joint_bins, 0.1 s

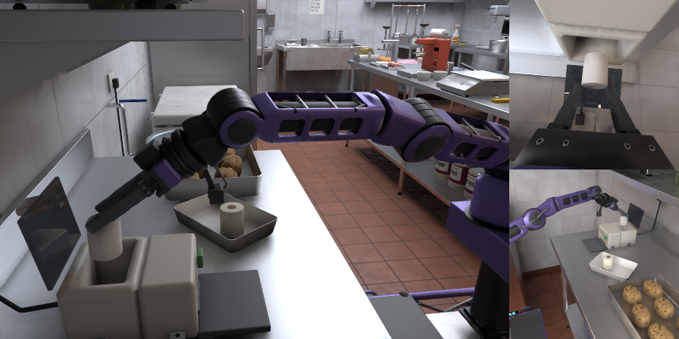R joints -24 68 -28 20 6 42 24, 871 231 179, 82 -1 -57, 1 100 0, 46. Torso joints 72. Camera 716 796 459, -12 -93 -36, -99 13 0

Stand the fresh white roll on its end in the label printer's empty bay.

128 128 128 128 128 128 128 115 128
